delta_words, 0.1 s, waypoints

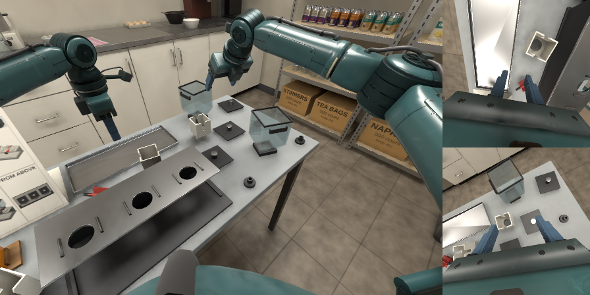R -1 251 586, -29 82 50, 88 2 47, 80. L -302 318 417, 0 100 0, 60 0 -80, 35. Base. Camera 483, 0 67 74, 100 0 0

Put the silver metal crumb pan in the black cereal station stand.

R left 38 down 47 away 7 tipaway 2 ccw 3 tipleft 1 L left 20 near 4 ccw 3 close 14 B500500500
